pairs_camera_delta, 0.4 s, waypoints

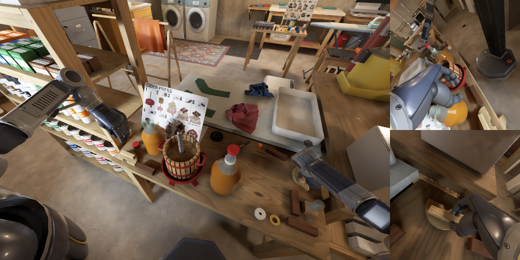R 534 235 724, 2 47 88, 92 33 -20, 14, tips 15 33 123, 24 62 125, 6 63 124, -10 42 56, -22 42 51. L -303 29 584, 0 68 74, -91 -30 28, 26, tips 14 -26 124, 23 -67 125, 6 -67 125, -10 -41 66, -21 -39 59. Base. Camera 1494, 0 -68 -74

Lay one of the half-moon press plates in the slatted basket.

R: position x=-7 y=-29 z=-27 rotation rx=+0.0 ry=-0.8 rz=-0.7 grip=-14 thumb thumb_x=+3 thumb_y=+25 thumb_z=-10 index index_x=-2 index_y=-14 index_z=-5 middle middle_x=-1 middle_y=-12 middle_z=-5 ring ring_x=-1 ring_y=+1 ring_z=+0 little little_x=+0 little_y=+0 little_z=+1 | L: position x=-8 y=+7 z=+20 rotation rx=-1.5 ry=-5.4 rz=-6.9 grip=+13 thumb thumb_x=+1 thumb_y=+7 thumb_z=+0 index index_x=+0 index_y=-6 index_z=+0 middle middle_x=+0 middle_y=-6 middle_z=+0 ring ring_x=+0 ring_y=+0 ring_z=-1 little little_x=+0 little_y=+0 little_z=+0 | base forward=+0 left=+0 turn_left=+0.0
